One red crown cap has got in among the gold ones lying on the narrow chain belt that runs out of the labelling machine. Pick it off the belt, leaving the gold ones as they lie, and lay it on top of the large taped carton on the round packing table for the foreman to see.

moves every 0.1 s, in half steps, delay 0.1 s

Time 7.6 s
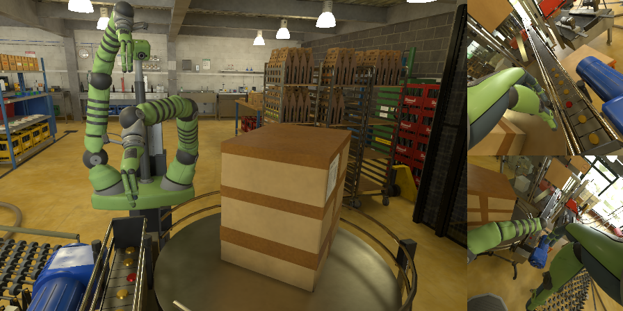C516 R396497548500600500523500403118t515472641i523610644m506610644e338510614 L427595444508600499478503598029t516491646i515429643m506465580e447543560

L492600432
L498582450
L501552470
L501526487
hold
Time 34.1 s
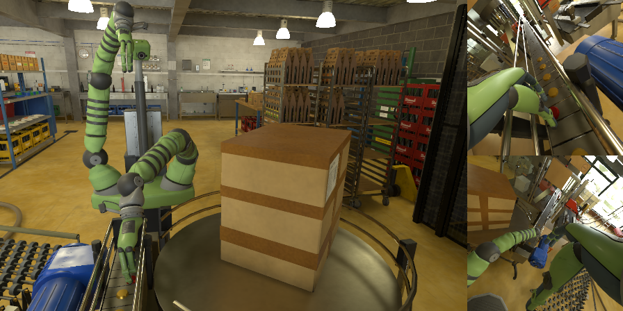C516 R396497548500600500523500403118t515472641i523610644m506610644e337509614 L430637424507600496478505597026t516489647i515429644m506467582e443567544

L499512502
L501510503
L501506503
hold
hold
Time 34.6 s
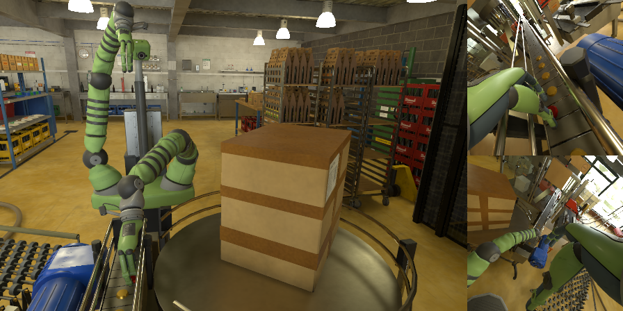C516 R396497548500600500523500403118t515472641i523610644m506610644e337509614 L430639424507600496478505597026t516489647i515429644m506467582e443568544

hold
Lt499499500i500503500
Lt499496500i500506500
Lt499496500
Lt499499500i500502499
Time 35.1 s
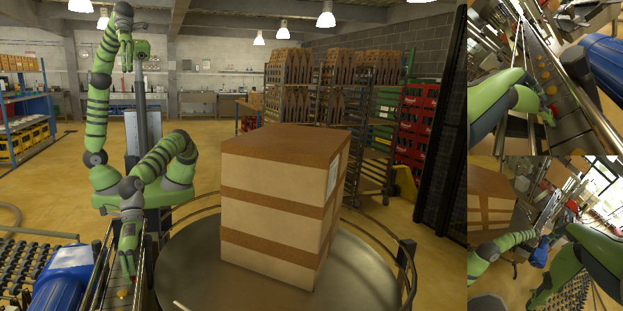C516 R396497548500600500523500403118t515472641i523610644m506610644e337509614 L430639424507600496478505597022t516486647i515433644m506466582e443568544

Lt499496500i500504499m500500497
L499502502i500504499m500500496
L499508502
Lt498497500i500503500m501500496
Lt499497500m501500496
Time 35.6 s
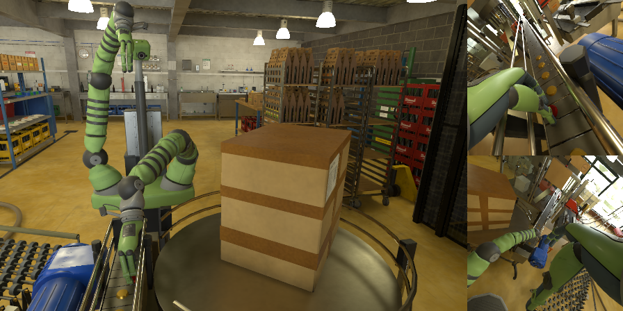C516 R396497548500600500523500403118t515472641i523610644m506610644e337509614 L430640424507600496478505597016t516483647i515438643m506466579e443568544

Lt499497500i500502500
Lt499496501i500502500m500500496
Lt499495500i500503499
Lt499490501i501507498m500500496
Lt499492501i500505499m501500496
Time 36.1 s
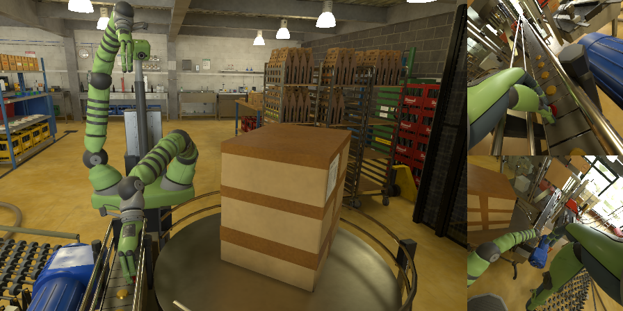C516 R396497548500600500523500403118t515472641i523610644m506610644e337509614 L430640424507600497478505597013t516481647i515441643m506465577e443568544

Lt499494500i500502500m501500496
Lt499493500i500503499
Lt500492500i501505499m500500496
Lt500490500i501506498
hold
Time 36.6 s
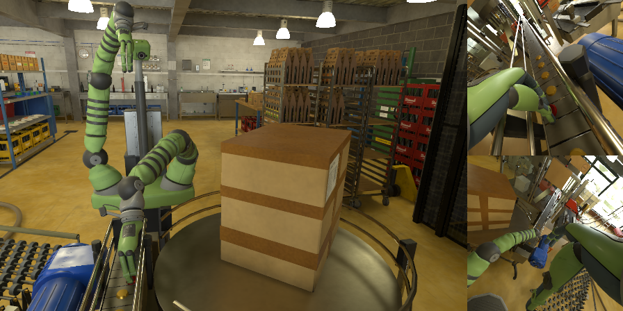C516 R396497548500600500523500403118t515472641i523610644m506610644e337509614 L430640424507600496478505597011t516480647i516443643m506465575e443568544

Lt499488500i500508497m501500496
hold
hold
L499504504494500498500m500500496
L500504506493500497500
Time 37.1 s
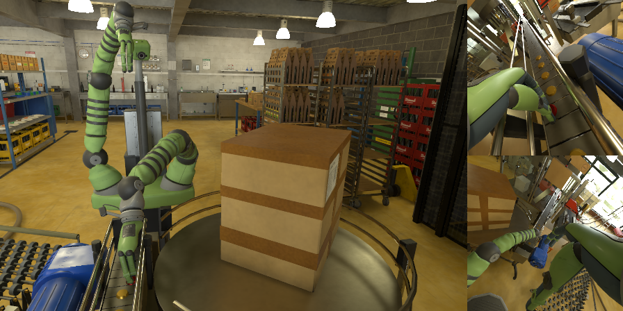C516 R396497548500600500523500403118t515472641i523610644m506610644e337509614 L430640424507600496478505597010t516479647i515443642m507465573e443568544

hold
hold
Lt499490500i502510497m500500496
hold
hold
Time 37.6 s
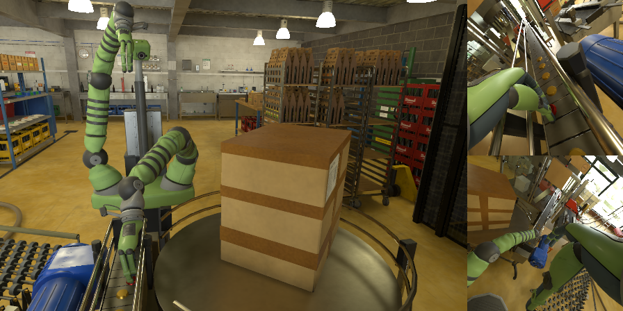C516 R396497548500600500523500403118t515472641i523610644m506610644e337509614 L430640425508599493478509597010t516478647i515442643m506464570e443566545

L499502502m501500496
L499500502
hold
hold
hold
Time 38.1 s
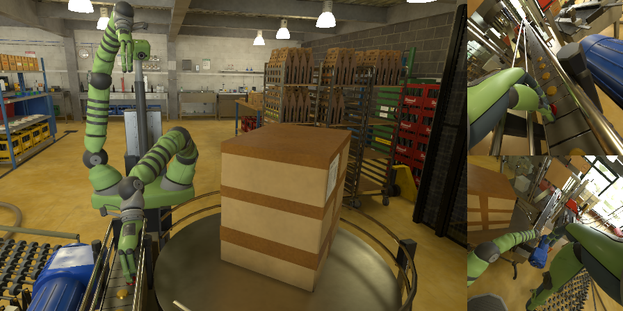C516 R396497548500600500523500403118t515472641i523610644m506610644e337509614 L430640425508599493478509597010t516478647i516442643m507464568e443566545

L499498502
L499496502
hold
hold
hold
